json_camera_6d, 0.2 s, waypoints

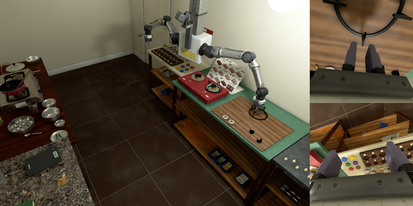R -78 -721 2521, 1 78 63, -41 -57 71, 94. L 934 39 1946, 1 78 63, 52 54 -67, 22. Base. Camera 2165, -1 -78 -63
{"right": {"position": [-0.078, -0.721, 2.521], "rotation": [-0.910, 0.267, -0.317, -0.414, -0.569, 0.711], "gripper": 0.094}, "left": {"position": [0.934, 0.039, 1.946], "rotation": [0.857, -0.335, 0.391, 0.515, 0.535, -0.669], "gripper": 0.022}, "base": [0.000, 0.000, 0.000]}

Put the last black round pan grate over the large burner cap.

{"right": {"position": [-0.080, -0.723, 2.521], "rotation": [-0.910, 0.266, -0.317, -0.414, -0.570, 0.710], "gripper": 0.094}, "left": {"position": [0.931, 0.039, 1.949], "rotation": [0.857, -0.334, 0.392, 0.515, 0.537, -0.668], "gripper": 0.022}, "base": [0.002, 0.014, -0.001]}
